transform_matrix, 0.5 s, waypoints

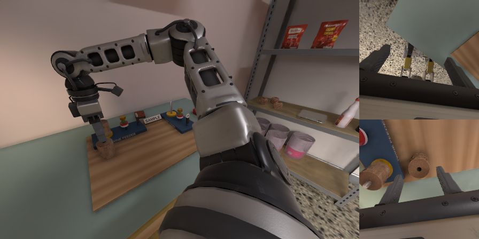R 459 -265 110, 0 0 -100, -88 48 0, 67. L 429 91 287, 0 0 -100, 0 -100 0, 110. Base. Head -65 30. Camera 79 -82 347, 37 -78 -50, -90 -43 0
right matrix: -0.478 -0.879 -0.001 0.459 -0.879 0.478 -0.003 -0.265 0.003 0.000 -1.000 0.110; gripper: 0.067
left matrix: 1.000 0.000 0.001 0.429 0.000 -1.000 0.000 0.091 0.001 0.000 -1.000 0.287; gripper: 0.110
base: 0.000 0.000 0.000
head: -1.128 0.519

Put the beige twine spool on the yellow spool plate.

right matrix: -0.485 -0.875 0.000 0.460 -0.875 0.485 0.000 -0.264 0.000 0.000 -1.000 0.049
